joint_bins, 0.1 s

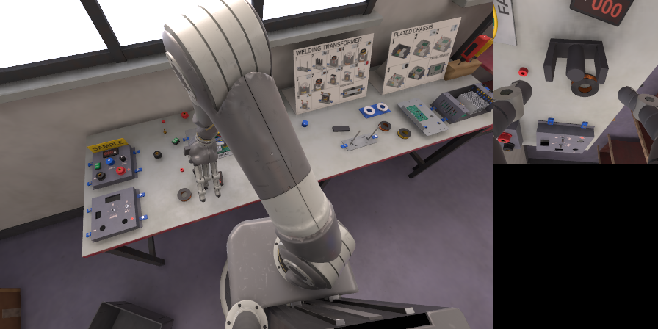R joints -42 32 -17 122 -115 -43 -28, 426 286 105, -12 32 -94, -94 -34 1, 98, tips 0 -62 176, 30 125 157, 0 59 178, -30 125 156. Torso joints 800. Base. Camera 6 148 852, 49 -7 -87, -13 -99 0

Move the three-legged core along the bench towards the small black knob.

130 132 130 128 131 131 123 164 128 128 128 128 128 128 128 128 128 128 128 128 128 128 128 128
